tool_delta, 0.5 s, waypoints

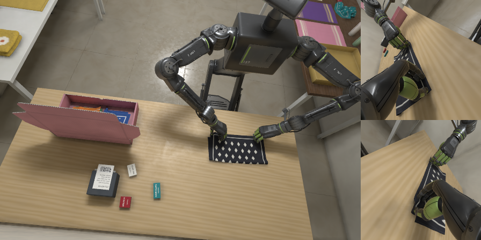R 315 1063 418, -4 98 -20, 100 2 -9, 26, tips 15 27 125, 21 67 126, 4 68 126, -12 68 121, -28 70 110. L 582 1065 408, -1 98 -18, 100 0 -9, 26, tips 15 -26 125, 21 -66 126, 4 -68 125, -12 -68 121, -27 -70 109. Base. Camera 1082, 9 90 42, 100 -10 0

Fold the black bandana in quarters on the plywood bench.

R500500504500500500501t500500500i500500500m500500500r500501500l500500500 L500500504500500500501t500501500i500500500m500500500r500500500l500500500 B500500500
